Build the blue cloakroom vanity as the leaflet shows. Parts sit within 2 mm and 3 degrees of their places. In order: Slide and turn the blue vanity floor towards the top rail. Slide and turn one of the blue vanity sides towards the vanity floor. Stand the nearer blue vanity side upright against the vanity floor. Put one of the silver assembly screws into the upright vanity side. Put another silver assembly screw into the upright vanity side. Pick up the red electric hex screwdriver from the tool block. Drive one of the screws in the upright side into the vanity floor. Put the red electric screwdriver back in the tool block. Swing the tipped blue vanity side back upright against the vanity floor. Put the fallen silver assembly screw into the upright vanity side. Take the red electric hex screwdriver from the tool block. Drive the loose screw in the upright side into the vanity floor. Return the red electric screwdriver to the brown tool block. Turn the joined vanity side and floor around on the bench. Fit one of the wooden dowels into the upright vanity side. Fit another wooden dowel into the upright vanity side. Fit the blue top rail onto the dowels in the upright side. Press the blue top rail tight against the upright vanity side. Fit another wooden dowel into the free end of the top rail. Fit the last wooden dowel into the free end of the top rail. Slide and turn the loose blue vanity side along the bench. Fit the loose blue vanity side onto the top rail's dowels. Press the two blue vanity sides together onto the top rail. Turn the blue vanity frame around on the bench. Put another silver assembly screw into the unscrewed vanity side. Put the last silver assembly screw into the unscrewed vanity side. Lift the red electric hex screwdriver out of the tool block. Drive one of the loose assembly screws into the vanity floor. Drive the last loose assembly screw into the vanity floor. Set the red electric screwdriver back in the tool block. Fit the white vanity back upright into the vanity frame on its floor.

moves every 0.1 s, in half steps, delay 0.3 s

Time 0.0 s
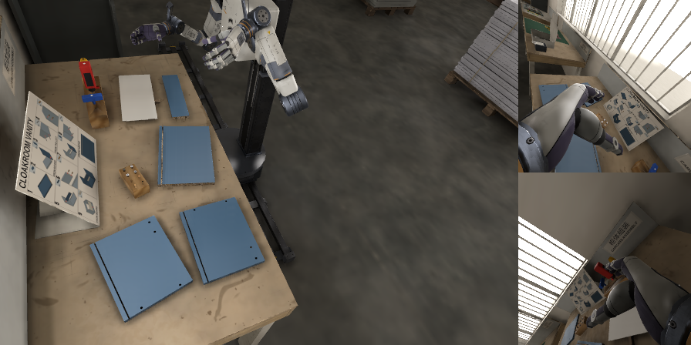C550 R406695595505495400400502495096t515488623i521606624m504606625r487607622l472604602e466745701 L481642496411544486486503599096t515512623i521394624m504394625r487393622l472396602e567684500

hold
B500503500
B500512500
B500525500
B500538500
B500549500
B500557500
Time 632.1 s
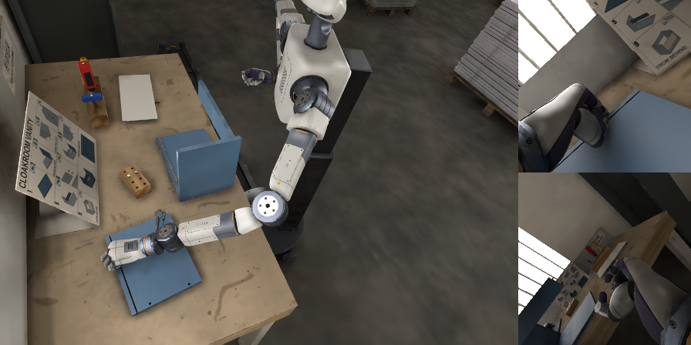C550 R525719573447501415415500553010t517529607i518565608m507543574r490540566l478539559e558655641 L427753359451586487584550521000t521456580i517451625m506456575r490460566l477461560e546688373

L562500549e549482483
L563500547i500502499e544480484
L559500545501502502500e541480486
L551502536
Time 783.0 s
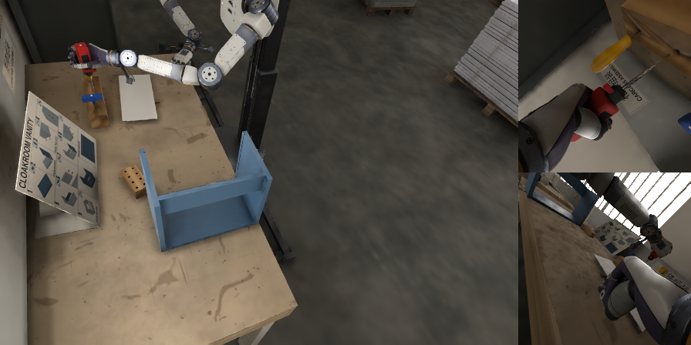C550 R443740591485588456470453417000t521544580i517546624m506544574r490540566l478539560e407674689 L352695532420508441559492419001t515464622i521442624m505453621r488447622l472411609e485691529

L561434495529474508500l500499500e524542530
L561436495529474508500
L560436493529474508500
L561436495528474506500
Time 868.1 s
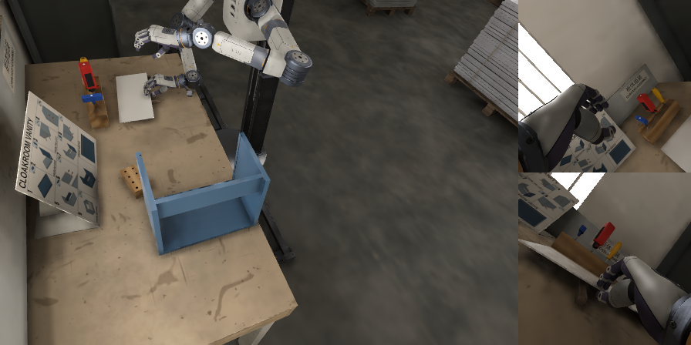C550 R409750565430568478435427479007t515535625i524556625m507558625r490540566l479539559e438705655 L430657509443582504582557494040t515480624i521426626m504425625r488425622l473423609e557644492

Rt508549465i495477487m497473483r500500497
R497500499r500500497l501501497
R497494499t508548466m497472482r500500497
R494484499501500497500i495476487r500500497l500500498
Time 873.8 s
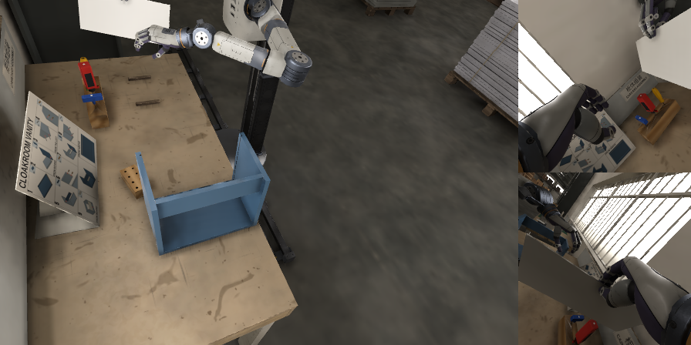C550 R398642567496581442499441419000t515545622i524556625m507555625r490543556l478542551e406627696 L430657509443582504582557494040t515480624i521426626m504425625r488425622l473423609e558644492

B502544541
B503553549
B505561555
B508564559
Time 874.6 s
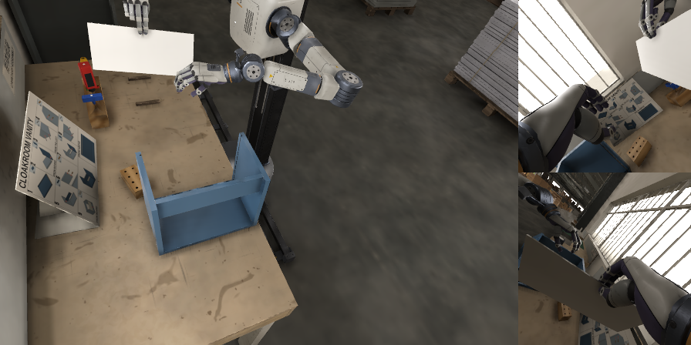C550 R433642501510581442519442421000t515545622i524555625m506555625r490543556l478542551e409627628 L479657453444582490581557515040t515480624i521426626m504425625r488425622l473423609e607644468

B518549549
B517541542
B514532533
B510521522
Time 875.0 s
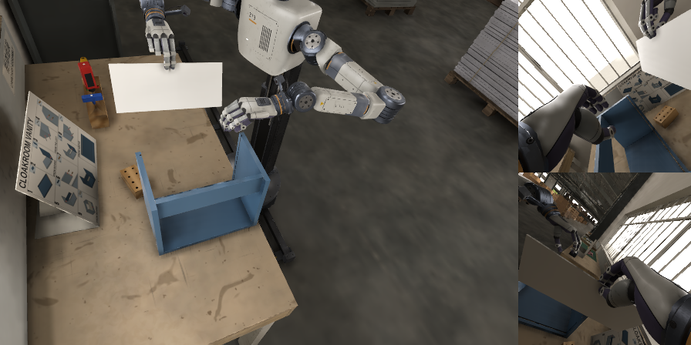C550 R461642460519581445532442425000t515545622i524555625m506555625r490543556l478542551e416627582 L514658420446582481577557528040t515480624i521426626m504425625r488425622l473423609e637644457

B505510510
hold
hold
hold
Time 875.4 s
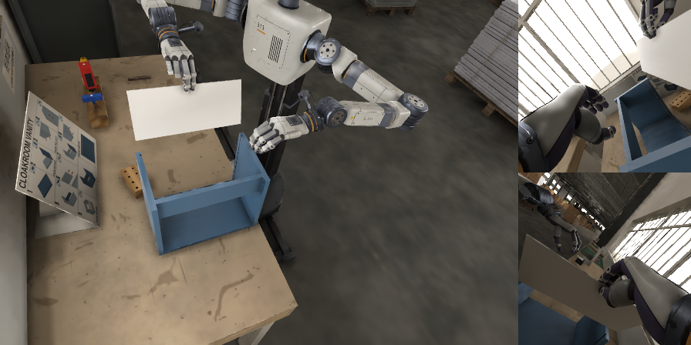C550 R474642443523581447538442428000t515545622i524555625m506555625r490543556l478542551e420627562 L530658407447582477575557533040t515480624i521426626m504425625r488425622l473423609e650644453

hold
hold
hold
hold
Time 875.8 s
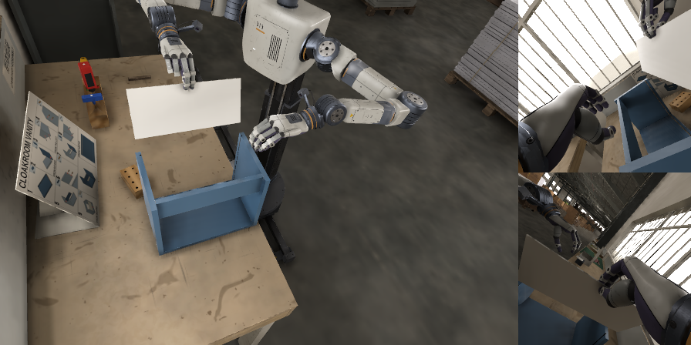C550 R472642446523581446537441428000t515545622i524555625m506555625r490543556l478542551e420627563 L528657409448582477575557533040t515480624i521426626m504425625r488425622l473423609e649644453

hold
hold
Rt507538475i494471482
hold
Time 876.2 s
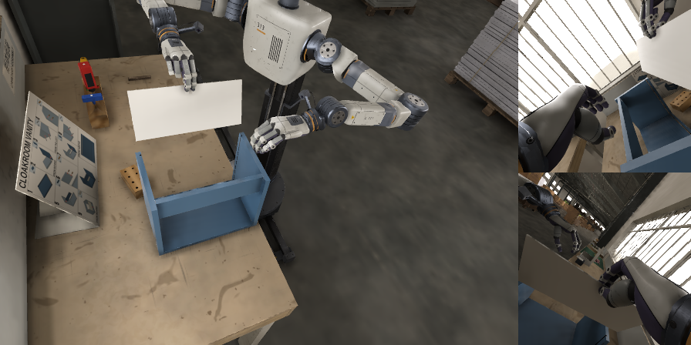C550 R473642445523581446537442428000t515545622i524555625m506555625r490543556l478542551e420627563 L529657408448582477575557533040t515480624i521426626m504425625r488425622l473423609e650644453

R502504496
R501510494
R504520491
R506526487
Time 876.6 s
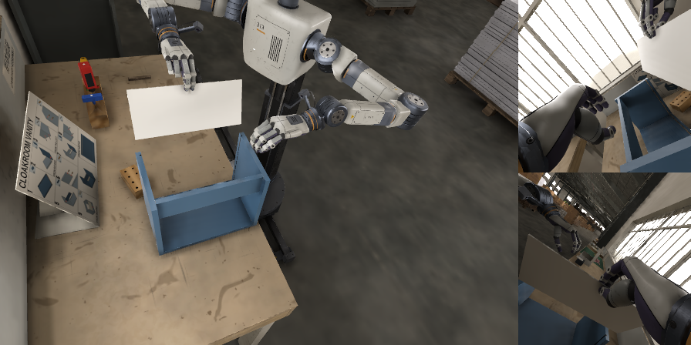C550 R473642445523581446537442428000t515545622i523556625m506555625r490543556l478542551e420627563 L529657408448582477575557533040t515480624i521426626m504425625r488425622l473423609e650644453

R506528484
R506526484501502497500
R505522490
R505518492500500500500
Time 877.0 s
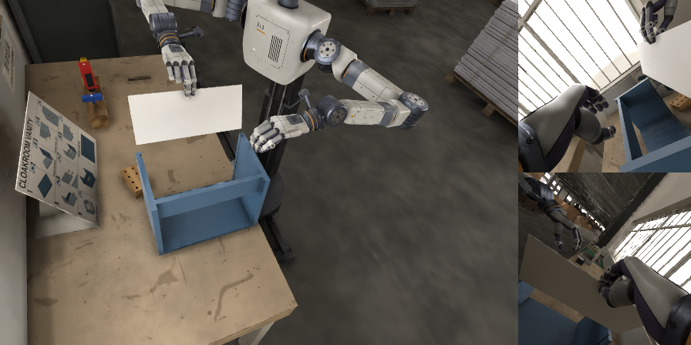C550 R474647442524581446537442428000t515545622i523556625m506555625r490543556l478542551e421629560 L529657408448582477575557533040t515480624i521426626m504425625r488425622l473423609e650644453

R502512496
R501508497
hold
hold
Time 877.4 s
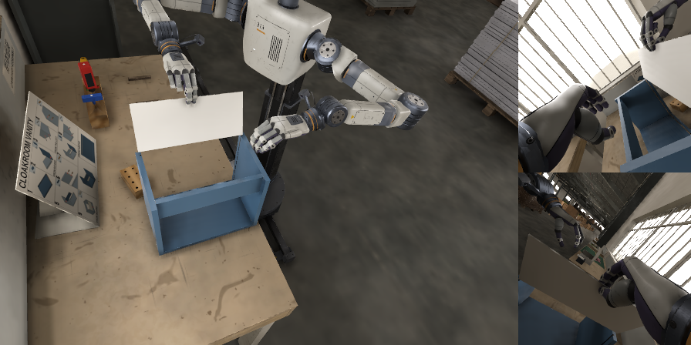C550 R475651440524581447537442428000t515545622i523556625m506555625r490543556l478542551e421630558 L529657408448582477575557533040t515480624i521426626m504425625r488425622l473423609e650644453

R500500500
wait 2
R501500502500498500500
R503500501500496500500
hold
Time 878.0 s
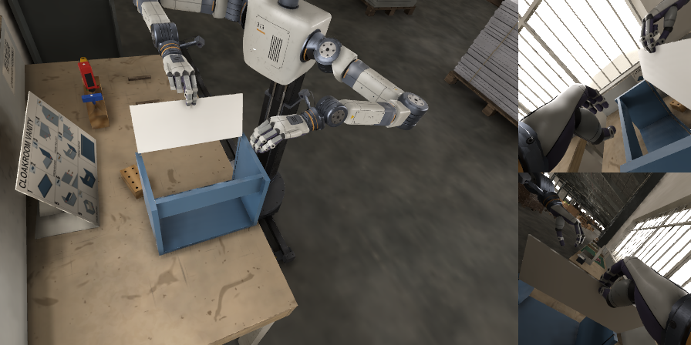C550 R475651440524581447537442428000t515545622i523556625m506555625r490543556l478542551e421630558 L529657408448582477575557533040t515480624i521426626m504425625r488425622l473423609e650644453

hold
hold
R498498501498498501500
hold
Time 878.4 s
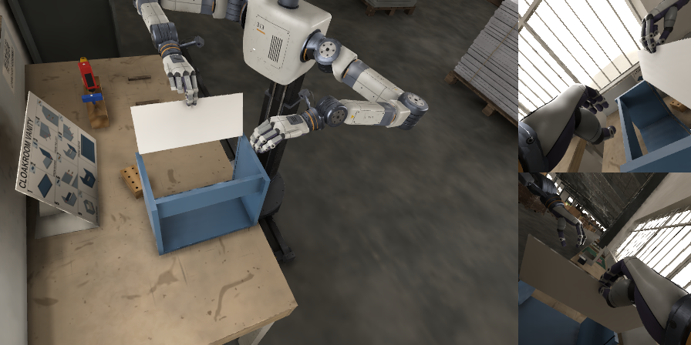C550 R475652440525581447538442428000t515545622i523556625m506555625r490543556l478542551e421632558 L529657408448582477575557533040t515480624i521426626m504425625r488425622l473423609e650644453

hold
R500502500
hold
R500504500
R499504503
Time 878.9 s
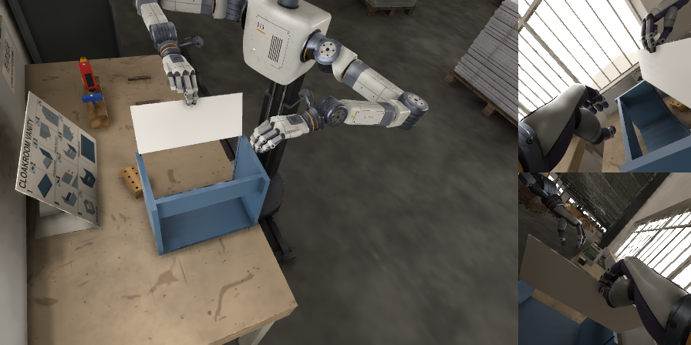C550 R475651440525581447539441429000t515545622i523556625m506555625r490543556l478542551e421632558 L529657408448582477575557533040t515480624i521426626m504425625r488425622l473423609e650644453

R499504503
R499504503
hold
R501502502i494470481m497471476
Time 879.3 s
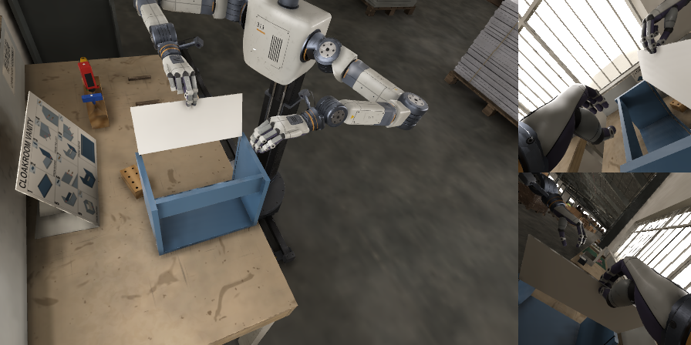C550 R475652440525581447539441429000t515545622i523556625m506555625r490543556l478542551e421633558 L529657408448582477575557533040t515480624i521426626m504425625r488425622l473423609e650644453

R502500503
R505500504
R507502503
hold
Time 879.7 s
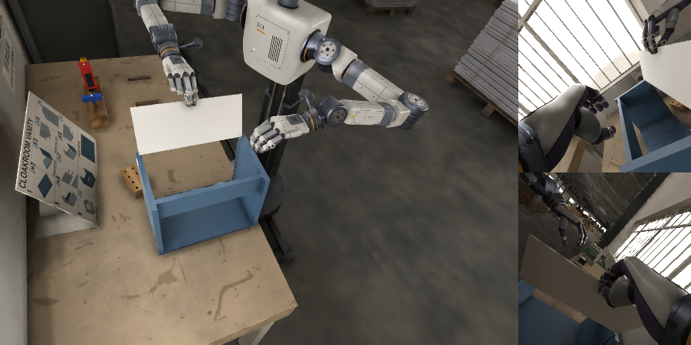C550 R475653441525581447539441429000t515545622i523556625m506555624r490543556l478542551e421633558 L529657408448582477575557533040t515480624i521426626m504425625r488425622l473423609e650644453

R508504502
R508506502
R508508502e502494496
R507510500
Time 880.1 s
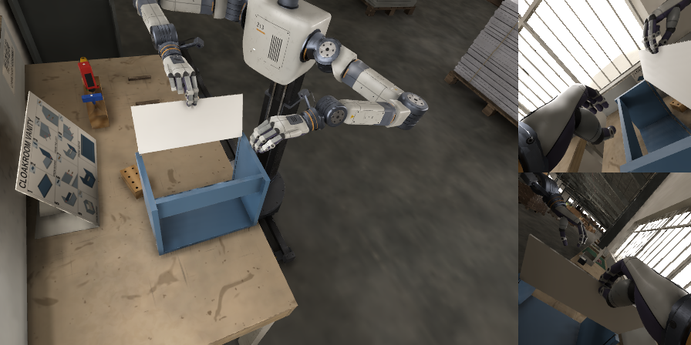C550 R475653441525581446539441429000t515545622i524556625m506555624r490543556l478542551e421632559 L529657408448582477575557533040t515480624i521426626m504425625r488425622l473423609e650644453

R508508502
R508508502
R507508503
R507508503
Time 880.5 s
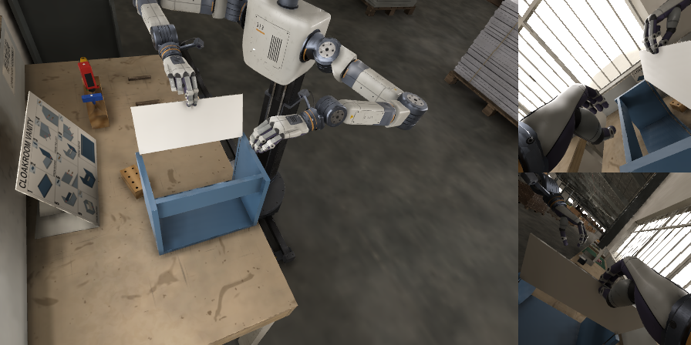C550 R475653441524581446538441429000t515545622i524556625m506555624r490543556l478542551e421632559 L529657408448582477575557533040t515480624i521426626m504425625r488425622l473423609e649645453

hold
R509506504
R508508505
hold
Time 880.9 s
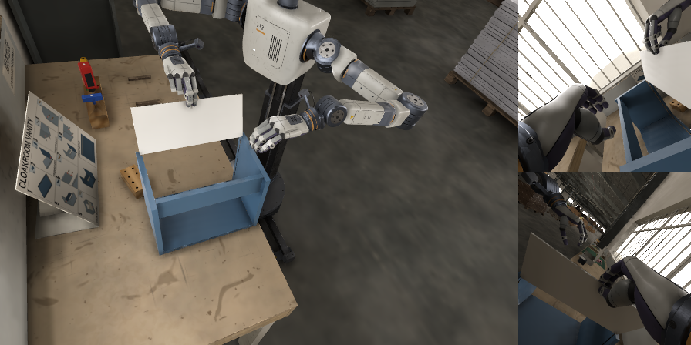C550 R475654442525581446538441429000t515545622i524556625m506555624r490543556l478542551e420632559 L529657408448582477575557533040t515480624i521426626m504425625r488425622l473423609e649645453

hold
hold
hold
R507504500
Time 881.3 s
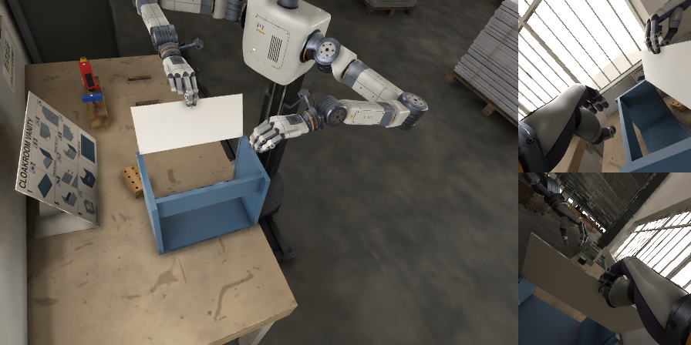C550 R475654442525581446538441429000t515545622i524556625m506555624r490543556l478542551e420632560 L529657408448582477575557533040t515480624i521426626m504425625r488425622l473423609e649645453

R509504499
R509502499
hold
R508502497
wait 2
R507504500
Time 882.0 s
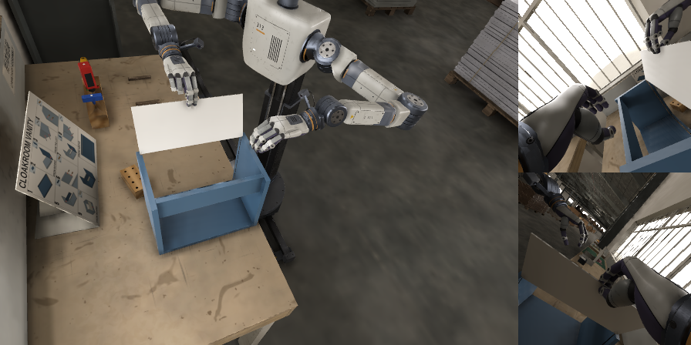C550 R475654442525581446538441429000t515545622i524556625m506555624r490543556l478542551e420632559 L529657408448582477575557533040t515480624i521426626m504425625r488425622l473423609e650645453

R507506500
hold
R509506499
hold
R509506499
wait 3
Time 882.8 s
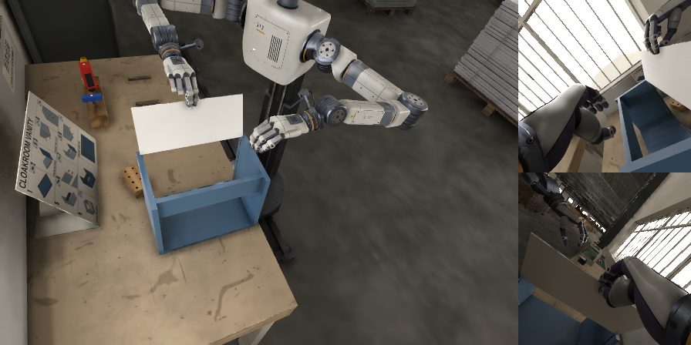C550 R475654442524581446538441429000t515545622i524556625m506555624r490543556l478542551e421632559 L529657408448582477575557533040t515480624i521426626m504425625r488425622l473423609e649645453

R508506497503498501500
R508504495506500501500
R510504494506500501500
R512502493506500501500
R510502494507500503500
R510500494508500502500
R512500493508500502500
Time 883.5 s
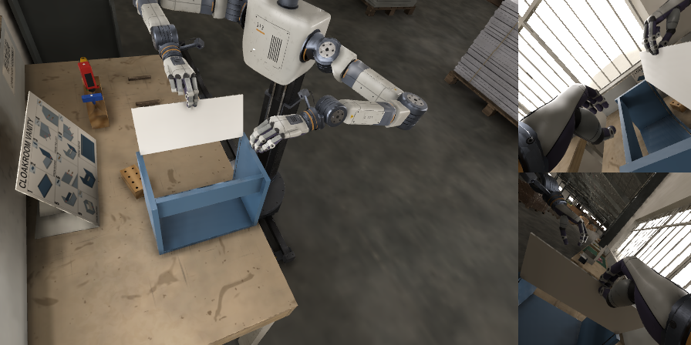C550 R476654441524582448538443427000t515545622i524556625m506555624r490543556l478542551e421631557 L529657408448582477575557533040t515480624i521426626m504425625r488425622l473423609e650645453

R511500491508500502500
R511500491508498505500
R509502492508498505500
R509502492507500503500
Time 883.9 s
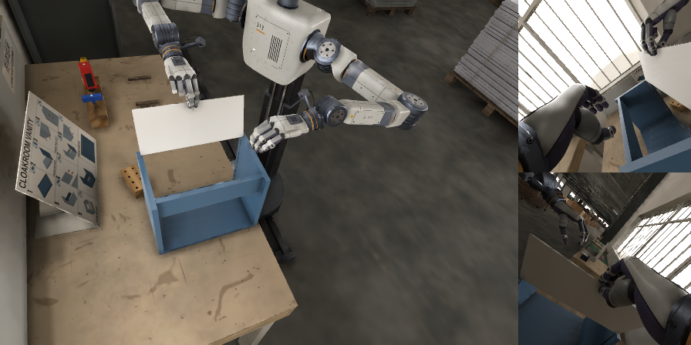C550 R476653439523585452538447425000t515545622i524556625m506555624r490543556l478542551e422628555 L529657408448582477575557533040t515480624i521426626m504425625r488425622l473423609e649645453

R509502492507500503500
hold
hold
R504504500
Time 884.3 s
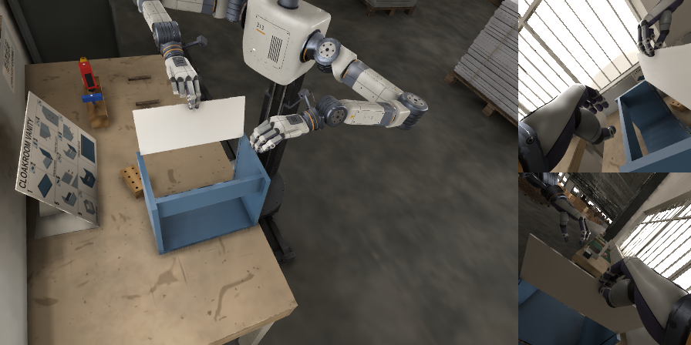C550 R477653438521587456540451422000t515545622i524556625m506555624r490543556l478542551e424627552 L529657408448582477575557533040t515480624i521426626m504425625r488425622l473423609e650645453

R504504500
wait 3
R504504500502500499500
hold
R504504502
hold
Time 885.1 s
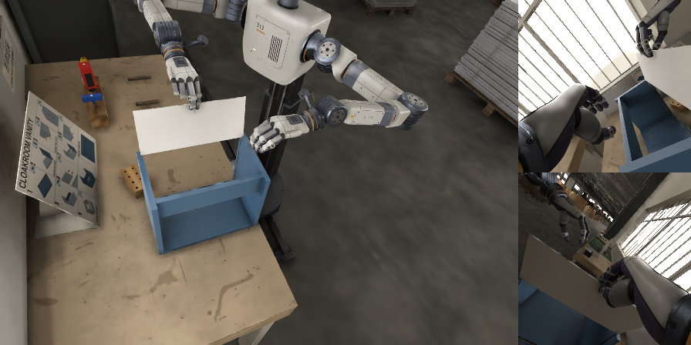C550 R477653437521588457540452422000t515545622i524556625m506555624r490543556l478542551e424626551 L529657408448582477575557533040t515480624i521426626m504425625r488425622l473423609e650645453

R504506502
hold
hold
R506504501
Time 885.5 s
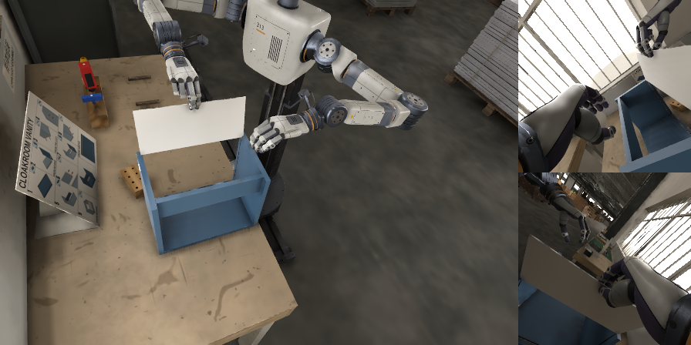C550 R477653437521588457540453421000t515545622i524556625m506555624r490543556l478542551e424626551 L529657408448582477575557533040t515480624i521426626m504425625r488425622l473423609e650645453

R506506501
hold
hold
R506504501
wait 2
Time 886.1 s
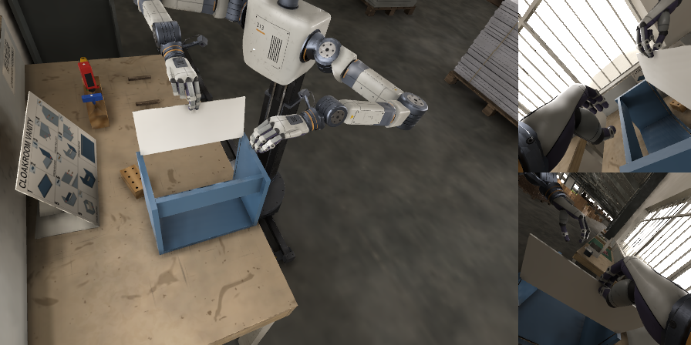C550 R477653437521588457539452421000t515545622i524556625m506555624r490543556l478542551e424627552 L529657408448582477575557533040t515480624i521426626m504425625r488425622l473423609e649645453

R506502498503500501500
R507502496506500501500
R507502493507500503500
R507500489509500504500
R508500486510500505500
R509500485511500507500
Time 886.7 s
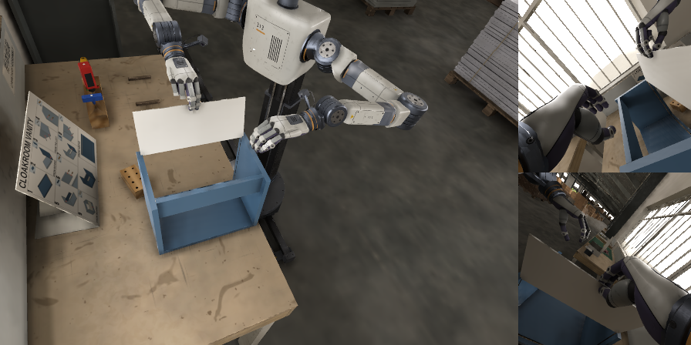C550 R477653437520589459540455420000t515545622i524556625m506555624r490543556l478542551e425626550 L529657408448582477575557533040t515480624i521426626m504425625r488425622l473423609e649645453

R508500483513500506500
R508500483513500506500e520480471
R506502484510500505500e519482474
R506502487510500505500
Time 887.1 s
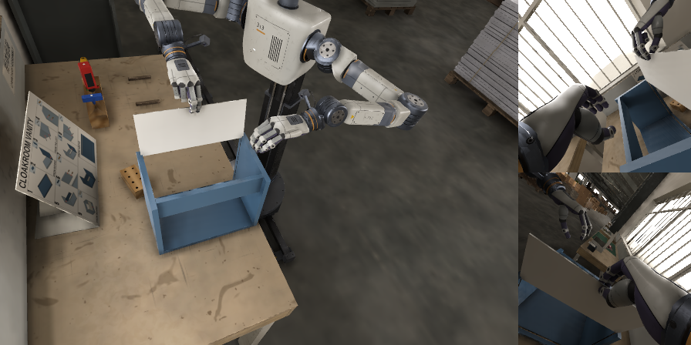C550 R478653434517593467541463417000t515545622i524556625m506555624r490543556l478542551e428623545 L529657408448582477575557533040t515480624i521426626m504425625r488425622l473423609e650645453

R505502490509500504500
R505504490507500503500
R503510493504500502500
R501514494
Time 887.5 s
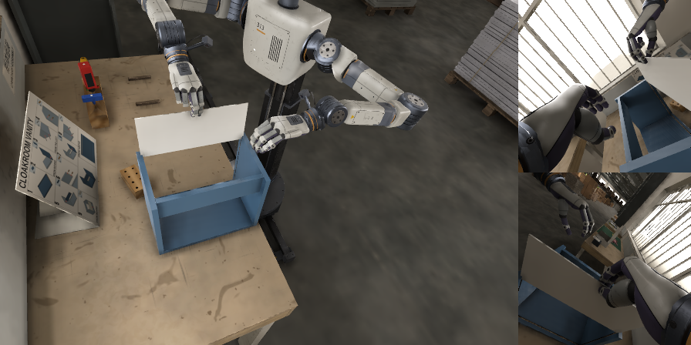C550 R480654431514596474542471414000t515545622i524555625m507555624r490543556l478542551e431620540 L529657408448582477575557533040t515480624i521426626m504425625r488425622l473423609e650645453

R499512498501500502500
R500508500
R500504500
hold
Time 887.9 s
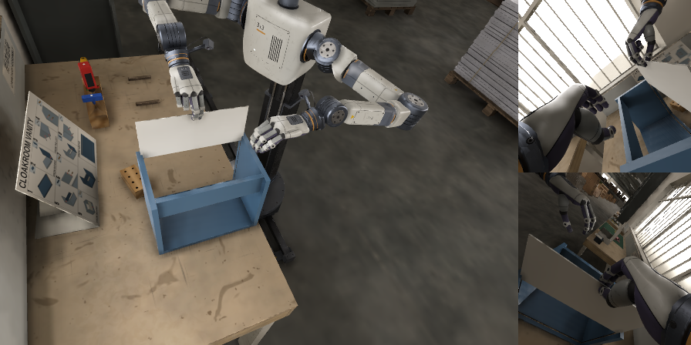C550 R480656430513596476543473414000t515545622i524555625m507555624r490543556l478542551e432621538 L529657408448582477575557533040t515480624i521426626m504425625r488425622l473423609e649645453

hold
hold
R501512502
R501526502
R500546500
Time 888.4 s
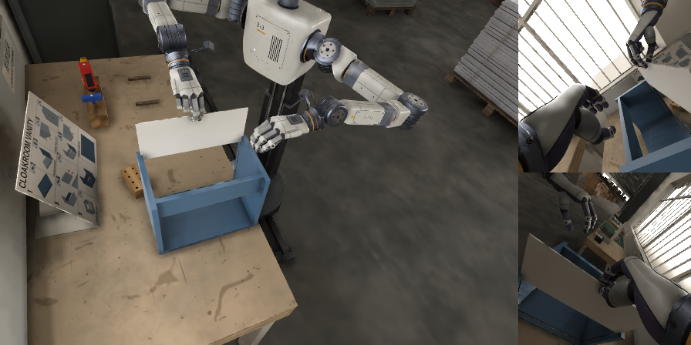C550 R480657430512596476543473414000t516545622i524555625m507555624r490543556l478542551e432621538 L529657408448582477575557533040t515480624i521426626m504425625r488425622l473423609e649645453

R499558498502500499500e496522498
R500566500
R500566500
R501566502
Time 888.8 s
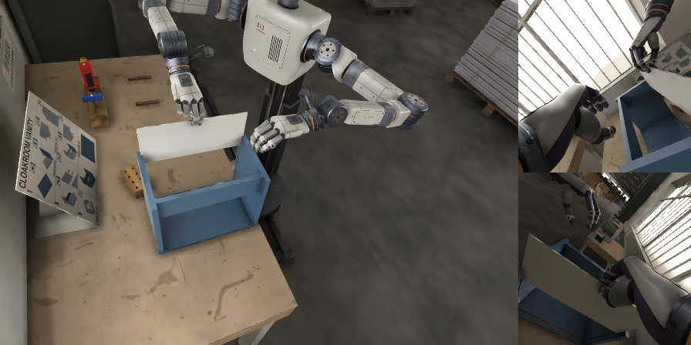C550 R480665430512596477543473414000t515545622i524555625m507555624r490543556l478542551e431625538 L529657408448582477575557533040t515480624i521426626m504425625r488425622l473423609e650644453

R501566502
R501566502e500526496
R500566500
R502564499
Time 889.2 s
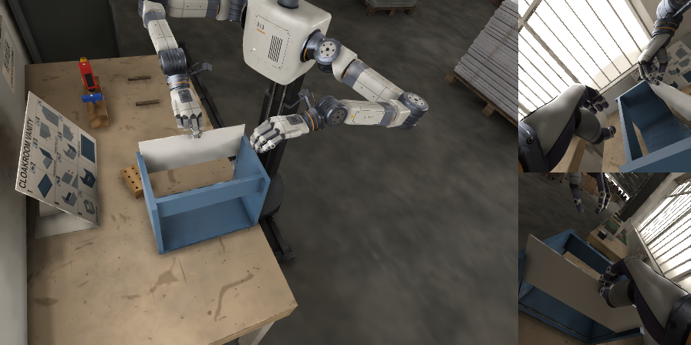C550 R480678430513596477543474413000t515545622i524555625m507555624r490543556l478542551e431631537 L529657408448582477575557533040t515480624i521426626m504425625r488425622l473423609e650644453

R502566499
R500566500
R501566502e505530492
R501566502e506530491
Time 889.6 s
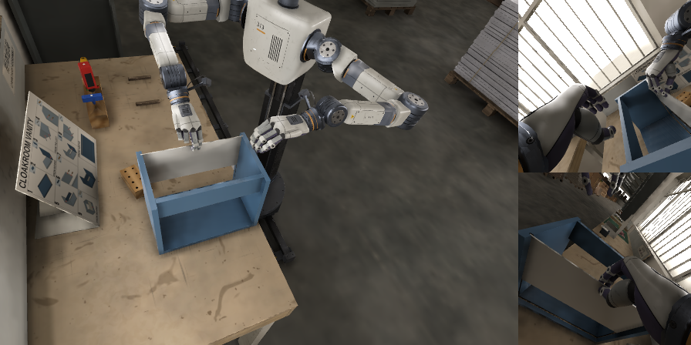C550 R480691430513596477543474413000t515545622i524555625m507555624r490543556l478542551e431637536 L529657408448582477575557533040t515480624i521426626m504425625r488425622l473423609e650644453

R500564500e506532494
R500562500
R500558500
R500548500
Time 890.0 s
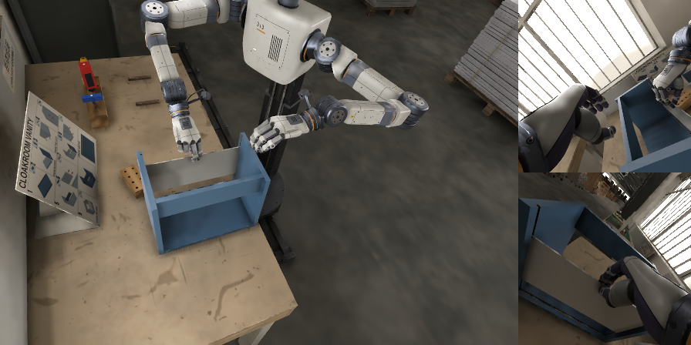C550 R480705430513596477543474413000t515545622i524555625m507555624r490543556l478542551e432644535 L529657408448582477575557533040t515480624i521426626m504425625r488425622l473423609e650644453

R500538500500500500500
R500528500
R500522500
R500516500
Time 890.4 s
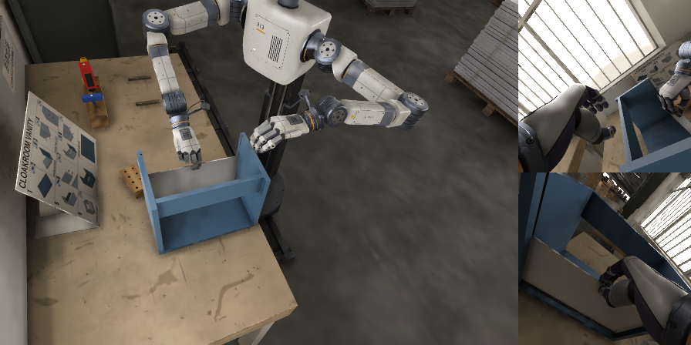C550 R480715430513597477543474413000t516545622i524555625m507555624r490543556l478542551e433651534 L529657408448582477575557533040t515480624i521426626m504425625r488425622l473423609e650644453

R500510500
hold
hold
hold
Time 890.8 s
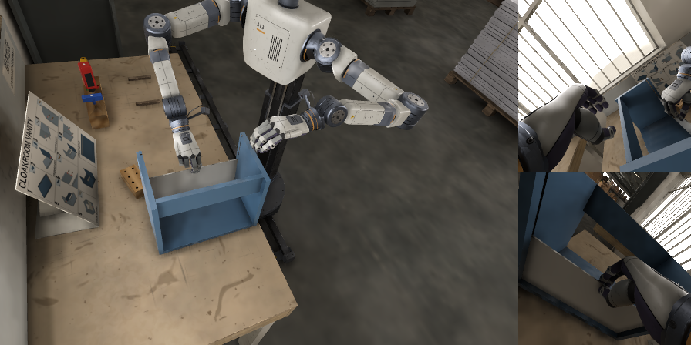C550 R480718430513596477543474413000t516545622i524556625m507555624r490543556l478542551e434653534 L529657408448582477575557533040t515480624i521426626m504425625r488425622l473423609e650644453

hold
R500504500
R500502500
Rt504530483i495477487m498477484
R500500500t501511496i498492497m499491496
Rt500499500i500501500m500501500
Rt500497500i500503500m501503500
Rt500495500i500504500m500504499
Rt500483501i500513499m500513499r500498504l500498504
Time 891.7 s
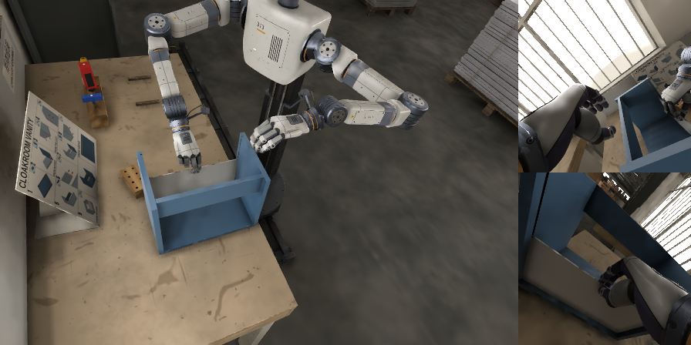C550 R480718430513597477543474413000t515544622i523557625m506556625r490543556l478542551e434653534 L529657408448582477575557533040t515480624i521426626m504425625r488425622l473423609e650644453

Rt500482502i500511500m500512500l500499503
Rt500487501i500507500m500507500r500498507l501498506
Rt500495501m500501501l501499504
Rr500500504l501499504
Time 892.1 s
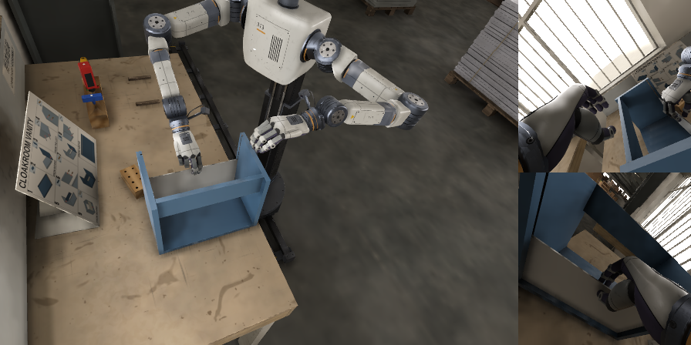C550 R480718430513597477543474413024t515529623i524568625m507568625r490541559l478540554e434653534 L529657408448582477575557533040t515480624i521426626m504425625r488425622l473423609e650644453

R500498500r500500502
R499492503r500500502l500500502
R498482504r500500502e493478507
R495468508
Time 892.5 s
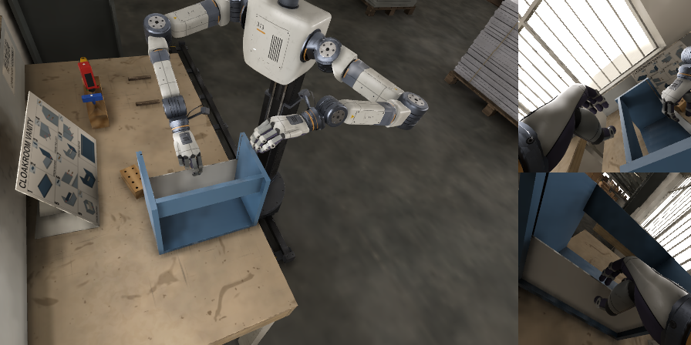C550 R480718430513596477543474413030t515524624i524570625m507569625r490541564l479539559e434653534 L529657408448582477575557533040t515480624i521426626m504425625r488425622l473423609e650644453

R494456513
R489452524
R485450536
R475448554
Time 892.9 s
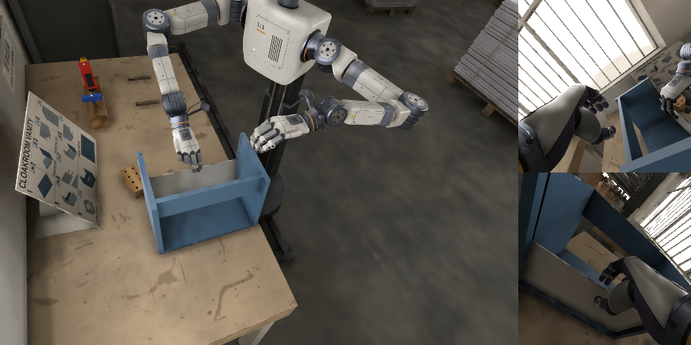C550 R479712432513596477542474413030t515524624i524570625m507569625r490541566l478539560e432648536 L529657408448582477575557533040t515480624i521426626m504425625r488425622l473423609e650644453

R470444569500500500500e460458568
R464442582e460456582
R461442588e462462593
R461444591e466472600
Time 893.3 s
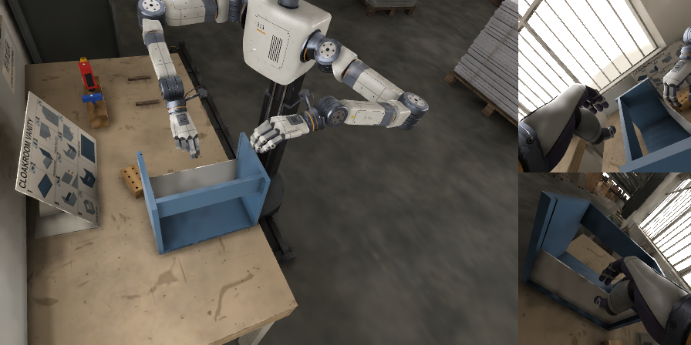C550 R475702442513596477542474413030t515524624i524570625m507569625r490541566l478539560e425641546 L529657408448582477575557533040t515480624i521426626m504425625r488425622l473423609e650644453

R461444588e474478597
R471454573
R478466554
R489482528
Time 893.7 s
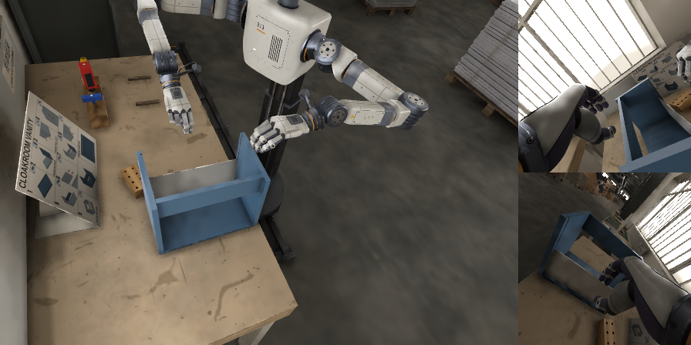C550 R467690460512596476542473413030t515524624i524570625m507569625r490541566l478539560e419634565 L529657408448582477575557533040t515480624i521426626m504425625r488425622l473423609e650644453

R495494508
hold
hold
hold
